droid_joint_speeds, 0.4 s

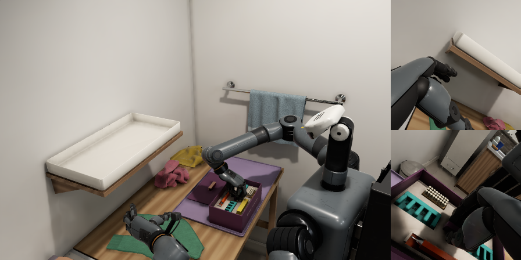R joints 88 47 -84 95 125 -105 -129, 475 -121 88, -2 -3 -100, -97 -25 2, 15, tips 17 30 124, 25 61 125, 6 61 124, -14 43 57. L joints -28 48 46 124 -83 43 -133, 457 359 311, 57 -77 -28, -81 -57 -10, 96, tips 17 13 122, 29 -106 123, 6 -107 125, -18 -107 121. Torso joints 558. Base. Camera -204 837 974, 62 -65 -43, -74 -67 -4

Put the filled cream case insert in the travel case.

[0.01, 0.01, 0.01, 0.00, 0.01, 0.00, 0.02, 0.79, 0.000, 0.003, 0.000, 0.000, 0.000, 0.000, 0.000, 0.000, 0.000, 0.000, -0.005, 0.013, 0.00, 0.00, 0.00, 0.00, 0.00, 0.00, 0.00, 0.00, 0.000, 0.000, 0.000, 0.000, 0.000, 0.000, 0.000, 0.000, 0.000, 0.000, 0.000, 0.000, 0.000, 0.000, 0.000, 0.000]
